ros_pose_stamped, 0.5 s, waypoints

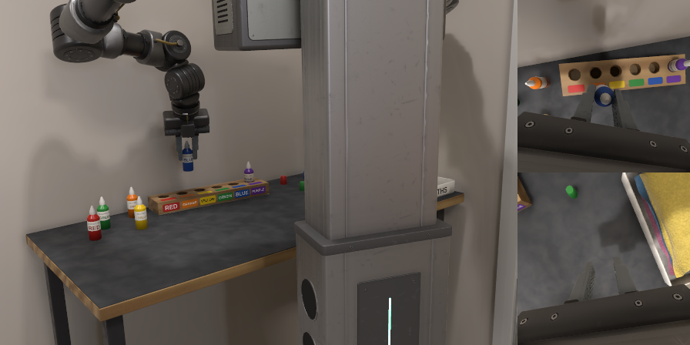R 455 -221 128, 21 1 -98, 7 -100 0, 30. L 555 170 149, 37 -3 -93, -8 -100 0, 27. Base. Camera -845 392 425, 93 -27 -23, -29 -96 -4
right_pose: {position: {x: 0.4546, y: -0.2215, z: 0.1282}, orientation: {x: -0.994, y: -0.035, z: -0.104, w: 0.003}}
right_gripper: {position: 0.0301}
left_pose: {position: {x: 0.5554, y: 0.1703, z: 0.1485}, orientation: {x: 0.981, y: -0.038, z: 0.190, w: 0.007}}
left_gripper: {position: 0.0268}
base: {forward: 0.0000, left: 0.0000, turn_left: 0.000}

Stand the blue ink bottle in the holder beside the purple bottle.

right_pose: {position: {x: 0.4544, y: -0.2214, z: 0.1282}, orientation: {x: -0.994, y: -0.035, z: -0.104, w: 0.003}}
left_pose: {position: {x: 0.6220, y: 0.0443, z: 0.1137}, orientation: {x: 0.980, y: -0.050, z: 0.191, w: 0.010}}
left_gripper: {position: 0.0232}
base: {forward: -0.0001, left: 0.0000, turn_left: 0.000}
